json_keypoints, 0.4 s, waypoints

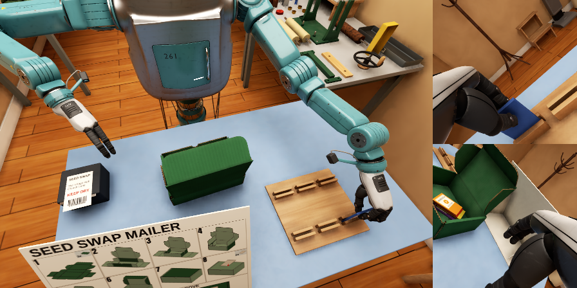R 453 -260 182, 17 12 -98, 80 56 21, 91, tips 15 -6 124, 21 99 125, 4 100 126. L 740 441 78, 20 3 -98, -97 -12 -20, 1, tips 15 -39 124, 20 -55 126, 4 -55 125. Base. Camera 844 7 667, -56 9 -82, 16 99 0
{"right": {"points": [432.2, -274.2, 299.5, 407.9, -290.7, 170.5, 497.1, -228.9, 193.6], "thumb": [15.0, -6.3, 124.1], "index": [20.9, 99.5, 125.2], "middle": [3.8, 100.0, 125.6]}, "left": {"points": [715.5, 437.8, 195.5, 729.8, 439.8, 76.0, 750.0, 442.3, 80.2], "thumb": [15.2, -39.3, 124.3], "index": [20.0, -54.7, 125.7], "middle": [4.1, -55.3, 125.5]}, "base": [0.0, 0.0, 0.000]}

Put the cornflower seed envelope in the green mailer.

{"right": {"points": [432.8, -273.6, 299.8, 408.8, -289.9, 171.0, 497.6, -228.4, 193.9], "thumb": [15.2, -5.8, 124.0], "index": [20.8, 99.5, 125.1], "middle": [4.5, 99.4, 125.3]}, "left": {"points": [715.4, 437.8, 215.5, 730.2, 439.8, 96.0, 749.6, 442.2, 100.1], "thumb": [17.3, -58.4, 116.1], "index": [19.6, -41.0, 120.5], "middle": [4.4, -47.8, 122.2]}, "base": [0.0, 0.1, -0.001]}
